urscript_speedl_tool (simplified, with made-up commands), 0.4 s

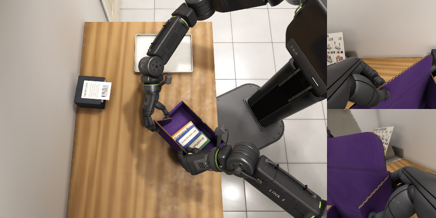R -5 878 189, 56 61 -56, -68 -5 -73, 44, tips 11 15 104, 17 70 106, 3 73 105, -10 73 102, -23 75 91. L 62 783 80, -25 87 43, 86 1 50, 0, tips 13 -35 104, 16 -46 105, 2 -42 105, -10 -41 102, -23 -39 91. Base. Camera 1056, 0 96 26, 100 0 0

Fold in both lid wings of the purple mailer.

right: speedl(in_tool([0.003, 0.007, 0.005, 0.00, 0.00, 0.00]), a=5)
right: rq_move(75)
right: set_thumb([-0.003, -0.077, 0.009])
right: set_index([0.000, 0.027, -0.003])
right: set_middle([0.000, 0.005, 0.003])
right: set_ring([0.000, 0.000, 0.000])
right: set_little([0.000, 0.000, 0.000])
left: speedl(in_tool([0.000, -0.001, 0.000, 0.00, 0.00, 0.00]), a=5)
left: rq_move(255)
left: set_thumb([0.000, 0.000, 0.000])
left: set_index([0.000, 0.000, 0.000])
left: set_middle([0.000, 0.000, 0.000])
left: set_ring([-0.003, -0.003, 0.002])
left: set_little([0.000, 0.000, 0.000])
set_base([0.000, 0.000, 0.000])
